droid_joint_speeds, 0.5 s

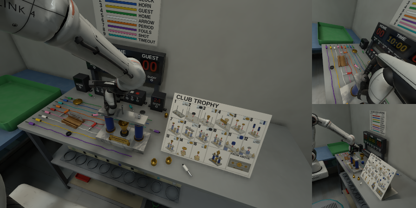R joints 8 9 121 40 52 -95, 540 83 169, -15 18 -97, 77 63 0, 5, tips 24 46 154, 26 81 155, 9 63 92, -14 60 83, -31 58 75. Torso joints 573. Base. Camera 92 -240 634, 77 16 -62, 26 -96 8

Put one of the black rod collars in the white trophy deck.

[0.00, -0.01, 0.00, -0.01, 0.01, 0.01, 0.86, -0.002, -0.026, 0.006, -0.004, 0.028, 0.003, 0.000, -0.003, 0.025, 0.000, -0.005, 0.019, 0.001, -0.008, 0.017, 0.000, 0.000, 0.000, 0.000]
